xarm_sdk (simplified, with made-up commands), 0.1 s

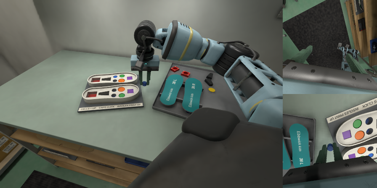R 506 -357 81, -1 0 -100, 67 74 0, 20. L 358 480 320, 0 0 -100, 0 -100 0, 110. Base. Head -41 44. Camera 186 -55 424, 54 -48 -69, -66 -75 0
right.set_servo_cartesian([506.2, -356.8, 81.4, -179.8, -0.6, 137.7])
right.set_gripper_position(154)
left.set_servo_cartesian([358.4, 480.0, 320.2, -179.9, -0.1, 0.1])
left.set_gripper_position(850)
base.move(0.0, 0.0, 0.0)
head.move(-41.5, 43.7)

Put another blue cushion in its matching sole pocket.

right.set_servo_cartesian([527.7, -306.8, 81.6, -179.8, -0.5, 140.2])
right.set_gripper_position(115)
left.set_servo_cartesian([358.6, 480.1, 320.0, -180.0, -0.1, 0.1])
base.move(-0.1, 0.0, 0.0)
